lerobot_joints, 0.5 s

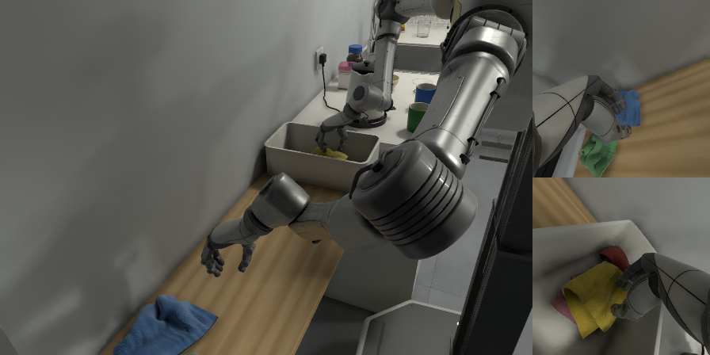R joints 58 64 -123 118 -14 -56 115, 463 -281 85, 2 -12 -99, 98 19 0, 36, tips 14 25 134, 25 76 136, 7 77 135, -12 77 131. L joints 18 84 -65 120 2 -48 102, 499 450 174, 7 1 -100, -96 -26 -7, 32, tips 15 -27 134, 25 -75 135, 7 -75 135, -11 -75 131. Torso joints 926. Camera 139 1014 818, 35 -77 -54, -92 -38 -6
{"right_j1.pos": 57.6, "right_j2.pos": 64.0, "right_j3.pos": -122.8, "right_j4.pos": 118.3, "right_j5.pos": -14.0, "right_j6.pos": -56.2, "right_j7.pos": 115.3, "right_grip.pos": 34, "right_thumb_x.pos": 14.3, "right_thumb_y.pos": 24.6, "right_thumb_z.pos": 134.2, "right_index_x.pos": 24.6, "right_index_y.pos": 76.3, "right_index_z.pos": 135.7, "right_middle_x.pos": 6.7, "right_middle_y.pos": 76.9, "right_middle_z.pos": 135.2, "right_ring_x.pos": -11.6, "right_ring_y.pos": 77.1, "right_ring_z.pos": 131.4, "left_j1.pos": 17.8, "left_j2.pos": 84.4, "left_j3.pos": -65.2, "left_j4.pos": 120.3, "left_j5.pos": 2.4, "left_j6.pos": -47.9, "left_j7.pos": 101.6, "left_grip.pos": 31, "left_thumb_x.pos": 14.7, "left_thumb_y.pos": -26.8, "left_thumb_z.pos": 134.1, "left_index_x.pos": 24.8, "left_index_y.pos": -74.9, "left_index_z.pos": 135.1, "left_middle_x.pos": 6.6, "left_middle_y.pos": -74.7, "left_middle_z.pos": 135.0, "left_ring_x.pos": -11.2, "left_ring_y.pos": -75.2, "left_ring_z.pos": 131.3, "t1.pos": 925.8}

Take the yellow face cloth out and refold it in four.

{"right_j1.pos": 54.1, "right_j2.pos": 61.5, "right_j3.pos": -123.6, "right_j4.pos": 114.1, "right_j5.pos": -17.6, "right_j6.pos": -56.2, "right_j7.pos": 117.0, "right_grip.pos": 35, "right_thumb_x.pos": 14.1, "right_thumb_y.pos": 24.4, "right_thumb_z.pos": 134.2, "right_index_x.pos": 24.6, "right_index_y.pos": 76.3, "right_index_z.pos": 135.6, "right_middle_x.pos": 6.7, "right_middle_y.pos": 77.0, "right_middle_z.pos": 135.1, "right_ring_x.pos": -11.5, "right_ring_y.pos": 76.8, "right_ring_z.pos": 131.3, "left_j1.pos": 17.9, "left_j2.pos": 84.4, "left_j3.pos": -65.2, "left_j4.pos": 120.3, "left_j5.pos": 2.5, "left_j6.pos": -47.9, "left_j7.pos": 101.6, "left_grip.pos": 31, "left_thumb_x.pos": 14.3, "left_thumb_y.pos": -26.6, "left_thumb_z.pos": 134.1, "left_index_x.pos": 24.8, "left_index_y.pos": -75.0, "left_index_z.pos": 135.1, "left_middle_x.pos": 6.6, "left_middle_y.pos": -74.8, "left_middle_z.pos": 135.0, "left_ring_x.pos": -11.1, "left_ring_y.pos": -74.4, "left_ring_z.pos": 131.2, "t1.pos": 925.8}
